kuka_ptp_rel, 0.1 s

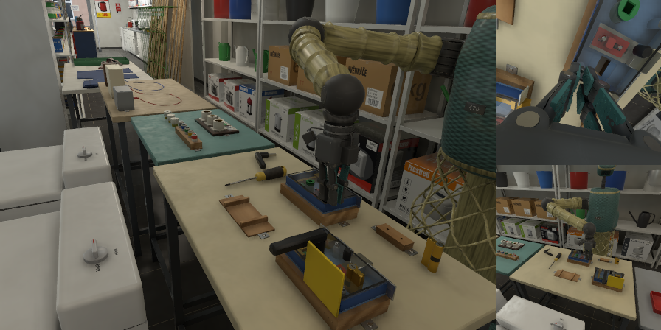R joints 98 21 76 94 98 77 153, 748 70 78, -1 2 -100, -99 -15 0, 8. Torso joints 639. Camera 1216 625 452, -38 -83 -40, -91 41 2

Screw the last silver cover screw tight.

PTP_REL {A1 -0.15, A2 0.06, A3 0.21, A4 0.06, A5 0.01, A6 0.14, A7 -5.61}
GRIP(22.6)
